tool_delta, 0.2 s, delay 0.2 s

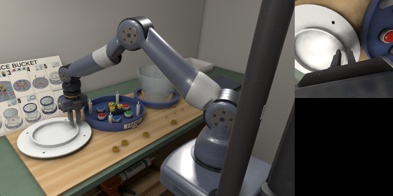R -290 527 851, 0 100 -1, 72 1 70, 20. Base. Camera 583, 2 42 91, 100 -4 0

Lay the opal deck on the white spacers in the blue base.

R500501510500500500500 B500500500
